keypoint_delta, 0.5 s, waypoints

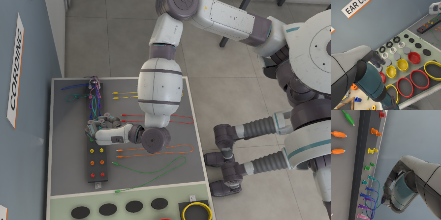R -66 976 454, -50 37 78, -84 0 -54, 0, tips 24 47 133, 27 68 135, 9 56 79. L 377 815 -39, 0 100 0, 99 0 11, 119, tips 21 14 152, 30 -130 154, 6 -130 154. Base. Camera 1068, 17 87 46, 98 -19 0

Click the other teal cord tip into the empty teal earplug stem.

R513533495502499501501499501t500502499i500497498m500500501 L500500500 B500500500
